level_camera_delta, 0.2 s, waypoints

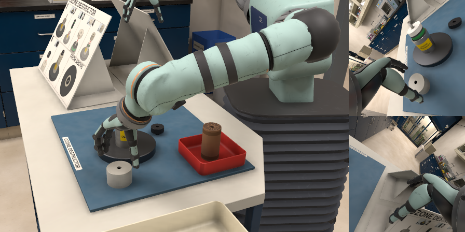R -82 227 1118, 0 100 0, -100 0 -6, 81, tips 13 -10 103, 18 89 104, 3 90 105. L -99 410 659, 0 100 0, 81 0 -59, 74, tips 13 4 105, 18 -83 106, 3 -82 106. Base. Camera 1341, 1 43 90, 100 -3 0

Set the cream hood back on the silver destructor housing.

R500500500500500500500 L499506500500500500493t500497500i500504500m500504500 B500500500
